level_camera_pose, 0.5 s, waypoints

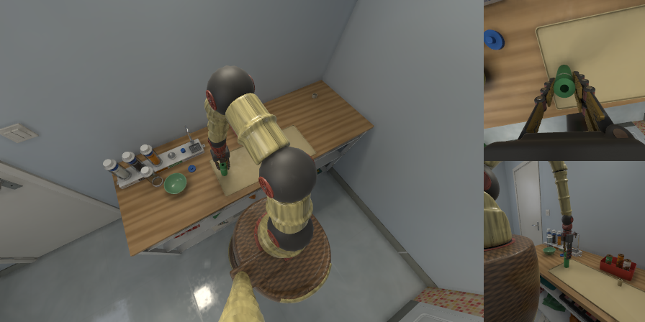R -108 949 475, 1 100 0, 95 -1 33, 38. Base. Camera 1055, 0 88 47, 100 0 0
R473737369501600500595499533038 B500500500

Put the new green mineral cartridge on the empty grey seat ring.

R471721369500600500594500533001
